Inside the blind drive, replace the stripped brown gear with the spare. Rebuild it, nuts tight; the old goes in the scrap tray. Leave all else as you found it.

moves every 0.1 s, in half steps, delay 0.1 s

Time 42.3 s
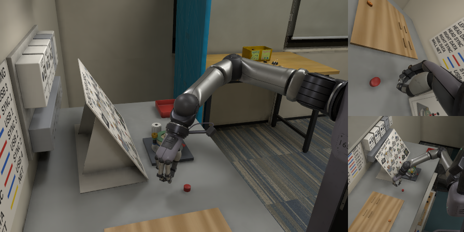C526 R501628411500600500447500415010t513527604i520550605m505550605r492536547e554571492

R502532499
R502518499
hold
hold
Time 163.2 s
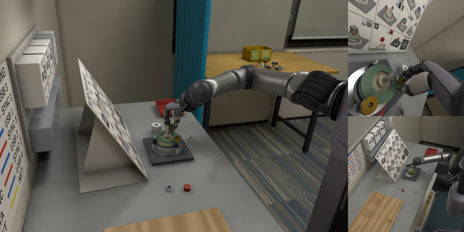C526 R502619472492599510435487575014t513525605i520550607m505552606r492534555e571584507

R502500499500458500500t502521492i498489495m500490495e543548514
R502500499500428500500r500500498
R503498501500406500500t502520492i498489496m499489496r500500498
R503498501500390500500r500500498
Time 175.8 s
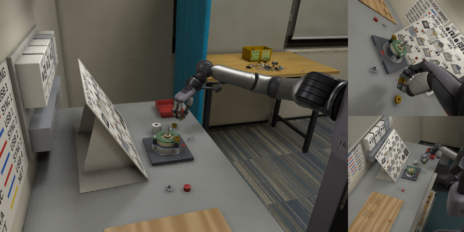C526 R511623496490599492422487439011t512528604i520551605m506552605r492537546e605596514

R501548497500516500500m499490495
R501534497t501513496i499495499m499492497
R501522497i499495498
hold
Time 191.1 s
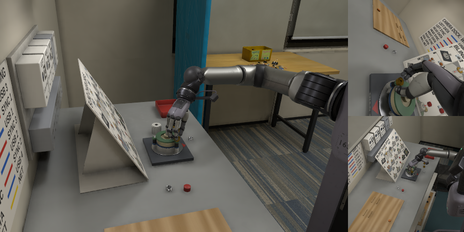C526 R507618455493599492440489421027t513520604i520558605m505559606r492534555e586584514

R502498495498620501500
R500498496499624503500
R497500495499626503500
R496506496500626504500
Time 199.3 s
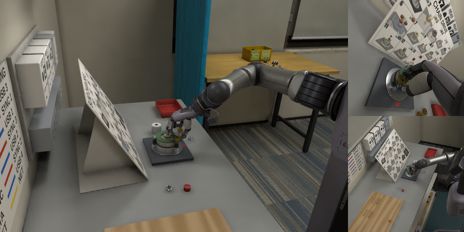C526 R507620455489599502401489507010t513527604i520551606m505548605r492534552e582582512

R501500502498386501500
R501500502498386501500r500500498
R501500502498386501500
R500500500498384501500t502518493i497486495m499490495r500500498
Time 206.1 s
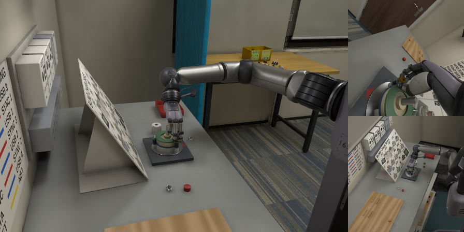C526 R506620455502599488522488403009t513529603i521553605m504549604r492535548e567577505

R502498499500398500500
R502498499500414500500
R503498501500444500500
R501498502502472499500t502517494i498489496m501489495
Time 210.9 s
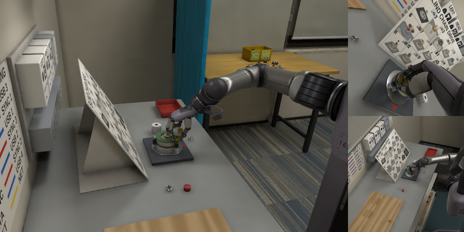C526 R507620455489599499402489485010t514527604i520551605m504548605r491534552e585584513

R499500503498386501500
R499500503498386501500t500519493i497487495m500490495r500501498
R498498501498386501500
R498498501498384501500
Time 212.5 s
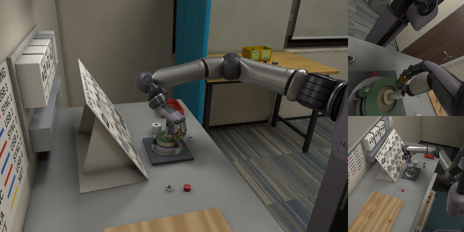C526 R506620454509599492582488444010t512528604i520552606m504549605r491536547e551569489

hold
R502498504502502499500t500515495i498488496m500490495
R502498504502508499500t500506498i499495498m500496498
R502494504502530499500t500499500i500501500m500501500
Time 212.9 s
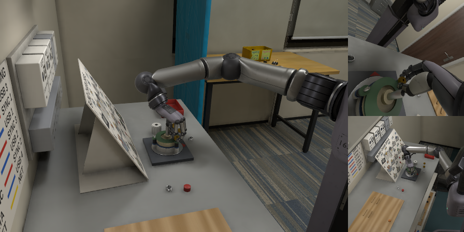C526 R506620454509599492582488444010t512528604i520552606m504549605r491536547e551569488

R502490504502558499500t500498500i500502500m500502500
R504484503500590500500t500497500i500503500m500502500
R504484503500610500500t501495500i499503499m500502499
R505486502500622500500t501493500i499505499m500506499r500499503
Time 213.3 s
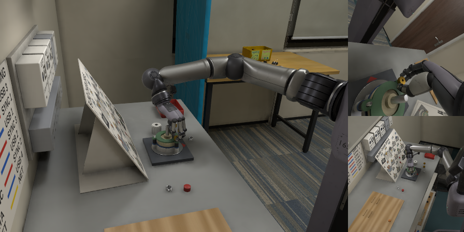C526 R506619455506599490557489419017t512526604i520555606m504554606r491536547e556571495

R504492500499626498500m501506498r500499504e610560579
R505494497497628499500t500497500i500502500m501505499r500499505e611560565
R505496497498626501500m501501500r500499505
R504494496498626501500
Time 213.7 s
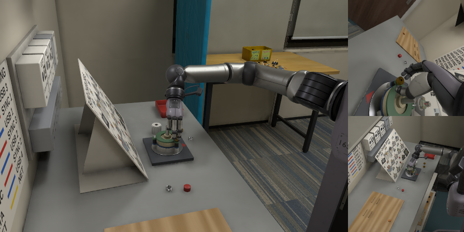C526 R507618455498599489486489402027t513520604i520559605m505560605r491535552e574581509

R503496496498626501500r500499503
R503496496498622501500
R502498495499618503500r500500501e532504511
R502498495499618503500
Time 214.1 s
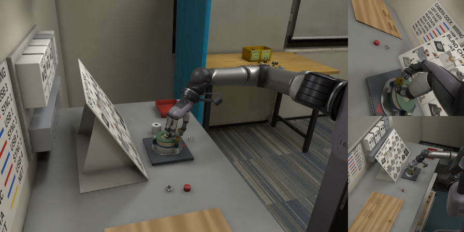C526 R507618455492599494423490436027t512520604i520559605m505559605r491533555e588584514

R499498494499622503500
R497500495499626503500
R498504496499626503500
R498508496501618502500
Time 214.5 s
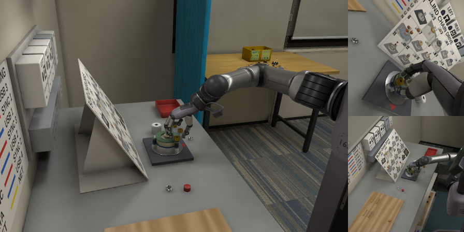C526 R507618455489599501401489502027t512520604i520559605m505559605r491534556e585583513

R497510499501604502500
R497508499503572501500
R500506504503540501500
hold
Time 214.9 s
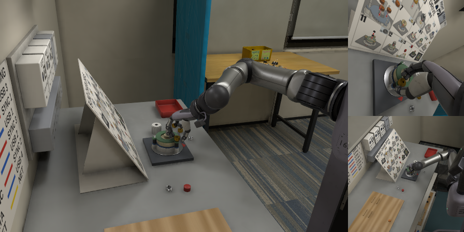C526 R507619454489599507417488554026t512520604i520559605m506557605r491534556e569577506

Rm499503501
hold
Rt500501500i500498500m499500501
Rt500504501i500496500m499497501
R500504504498498496500i500496500m500496500
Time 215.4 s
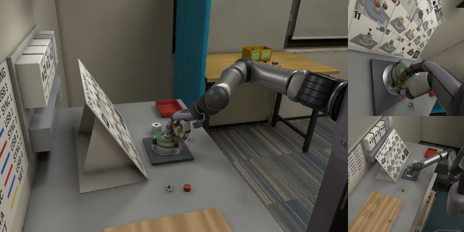C526 R507619454489599508419487557025t512520604i520559605m506555605r491534556e567576505

Rt500504500i500495500m500495500
R500502500499496498500t500506500i500495500m500495500
Rt500501499i500495500
R500498500500496500500t500501500i500495500m500495500
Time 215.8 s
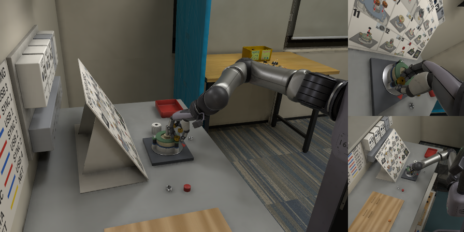C526 R507620455490599507418488556015t513524605i520553605m505549605r491534556e568577505

R500498500500482500500t500504499i500499500m500499500
R502500499500462500500t501514497i499496499m500496498r500500498
R502500499502432499500t502522493i499493497m499493496
R503500501500408500500t502524491i498490496m499491495r500500497
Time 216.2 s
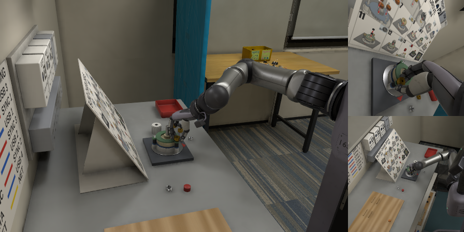C526 R507620455490599506413488548013t513524605i520551606m505548606r491534555e571578507

R501500502500392500500t502522492
R501500502500386500500t501522492i498489496m500490495r500500498
R499500503500384500500t501521492i498488495r500500498
R499500503500384500500r500500498
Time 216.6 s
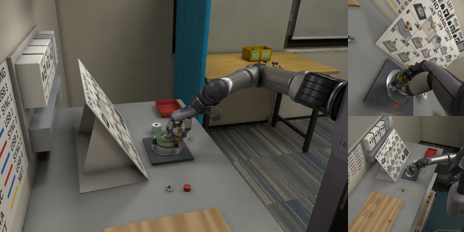C526 R507620455489599500401489492010t514527604i520552606m504547605r491534552e585584513

R499498503498386501500
R499498503498386501500t500519493r500500498
R498498501496384502500
R499498498496382502500t499518493i498485495r500501498
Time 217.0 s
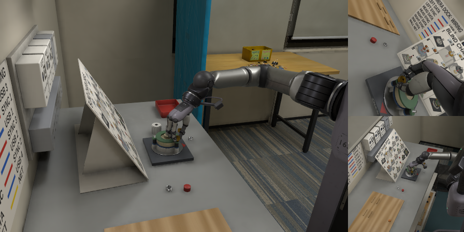C526 R507620455492599493428490431009t514528604i520553606m504547605r491534550e588584514

R501498497497382499500
R504498498499382498500i498483494r500501498
R504498498499382498500
R504498500500382500500
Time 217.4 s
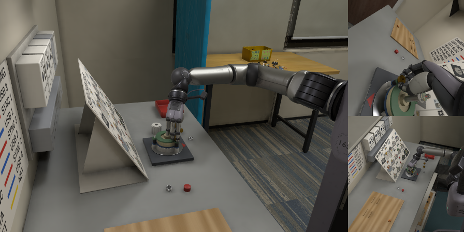C526 R506620455498599489489489401007t511530603i521553606m504545604r491535548e576581510

R504498500500384500500
R505498502500384500500t504517494r500501500
R504498503501396497500
R504498504501412497500
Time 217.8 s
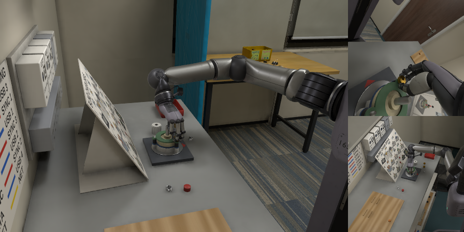C526 R506620454505599489554488417006t510530603i522552605m504546605r491535547e559572498

R504498504501442497500
R505498506502470499500t506517494
hold
hold
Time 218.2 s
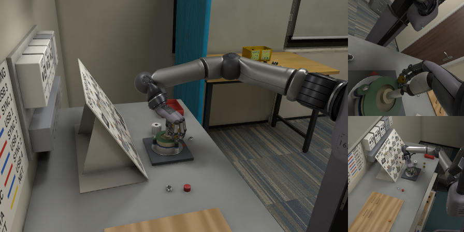C526 R506620454509599492583488445007t510530604i522552605m504546605r491536547e551569488

Rt506515494i496487495m500493496
R505498509502506499500t502506498i498494498m500497498
R505494509502528499500t500499500i501500500m500501500
R505488509502558499500t500498500i501502500m500502500
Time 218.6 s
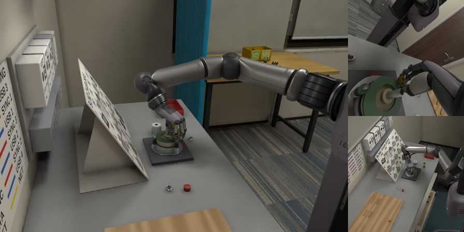C526 R506620454509599492582488444009t510529604i521553606m504547605r491536547e551568488

R506484508502588499500t500497500i501503500m500502500
R507482505500610500500t501496500i500503500m500502499
R508486503499622498500t502491500i499507499m500507498r500499503
R507490501499626498500t502494501i498505500m501507498r500499504
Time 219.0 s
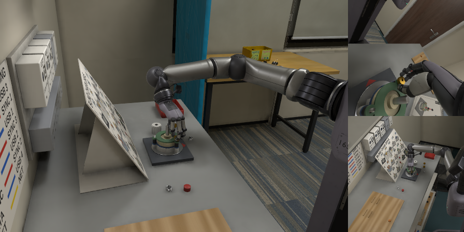C526 R506618455504599490544489411018t510525604i522556606m504554606r491536547e560572499

R506494499497626499500i498502500m501506499r500499504e610564566
R505496497498626501500m501503500r500499505
R504496498498626501500t501500500m501500501r500499504
R503496496498624501500r500499503
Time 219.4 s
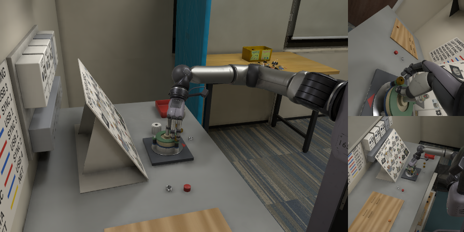C526 R507618456496599490471489405027t512520605i520560606m505560605r491534553e578583511

R502496495498622501500
R504498494498620501500m500499500r500500501e534500510
R502498495498622501500
R500498496499624503500
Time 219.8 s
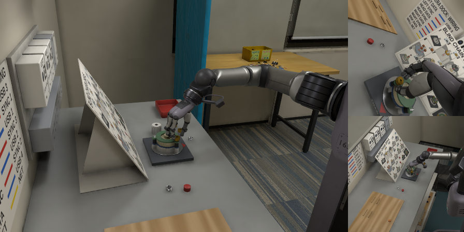C526 R507618455491599495415490448027t512520605i520559606m506559605r491534555e589584515

R497500495499626503500
R497506495499624503500
R496508497502616504500
R497510499504600503500
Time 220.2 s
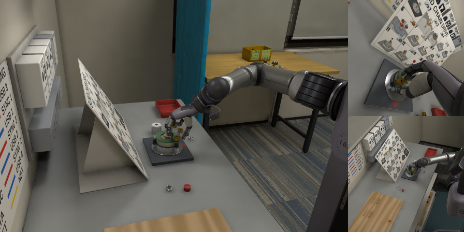C526 R507618455489599502402489518026t512520605i520559606m506559605r491534555e582582512

R499506498503568501500
Rm499500500
R501504506500514500500
hold
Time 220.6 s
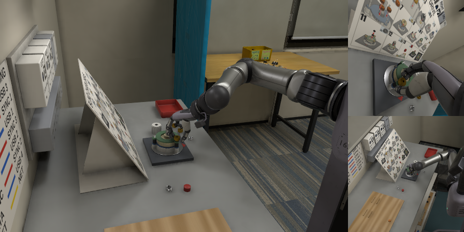C526 R507619454489599507416487552025t512520605i520559606m506557605r491534555e569577506

Rm498503500
Rt500503500i500496500m499498501
R498502505t500505500i500494500m499496501
R498502505500500496500t500505500i500494500
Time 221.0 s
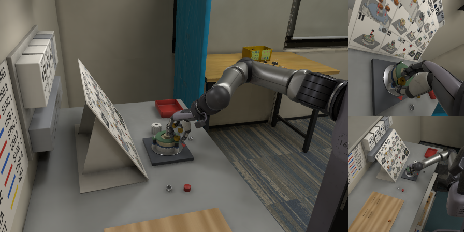C526 R507619454489599507416487553022t512521605i520557606m505555605r491534555e568577506

R499500503500498496500t500505500i500494500m500495500
Rt500499500i500494500m500495500
R500500500499496498500t500499500i500494500m500495500
R500500500500494500500t500503499i500498499m500499499
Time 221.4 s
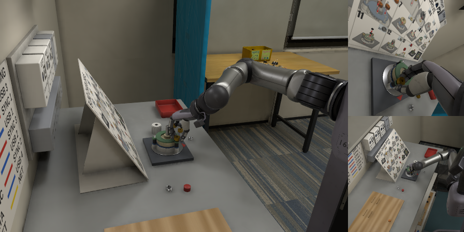C526 R507619455490599507416488553015t513523605i520551606m505549606r491534555e569577506

R502500499500480500500t501512497i499496498m500497498r500500499
R503500501500462500500t502520494i498493497m500494497r500500497
R503500501500432500500t502524491i498490496m500491495
R501498502500408500500t502522492i498489496
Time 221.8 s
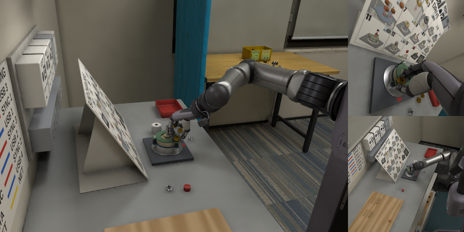C526 R507620455490599505409489540011t513526604i520550606m505547605r491534554e572578508

R501500502500394500500i498488495r500500498
R500500500500388500500i497487495m499493497r500500498
R502500499500388500500t503519493r500500498
R500498500500386500500
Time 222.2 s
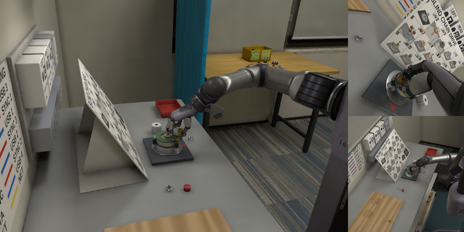C526 R507620455490599498403490479008t512528604i521552606m505546604r491534551e586584514

R501500502498388501500i497485494m500494497r500501498
R500498500498386501500
R502498499498386501500
R502498499498384501500t502516494i496483494r500501498
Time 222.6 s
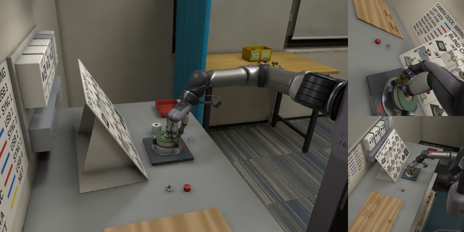C526 R506620455492599492437489423008t513529604i521553606m505546604r491535549e588584514

R502498499498384501500
R504498500499384498500
R504498500501384497500
R504498500501384497500
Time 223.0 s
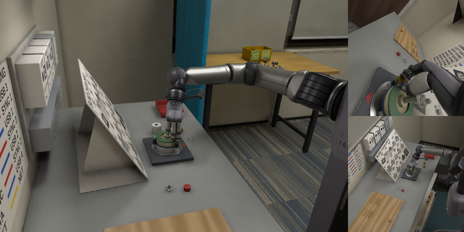C526 R506620455498599488499488401008t513529604i520553606m505546604r491536547e576581510

R505498502502384499500
R505498502502386499500
R506498504502400499500
R506498504501416497500
